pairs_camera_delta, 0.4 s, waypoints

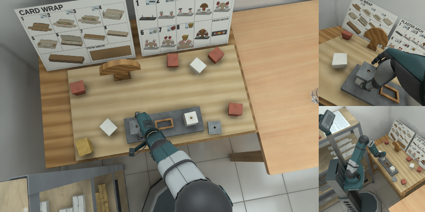R -87 82 981, -32 24 92, -13 -97 20, 47, tips 15 5 125, 15 89 126, 6 44 74. Base. Camera 1087, 1 -22 -98

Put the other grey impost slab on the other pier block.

position x=+61 y=-8 z=-27 rotation rx=+14.2 ry=-2.0 rz=+2.8 grip=+4 thumb thumb_x=-1 thumb_y=-3 thumb_z=+0 index index_x=+0 index_y=+3 index_z=+0 middle middle_x=+0 middle_y=+0 middle_z=+0 | base forward=+0 left=+0 turn_left=+0.0
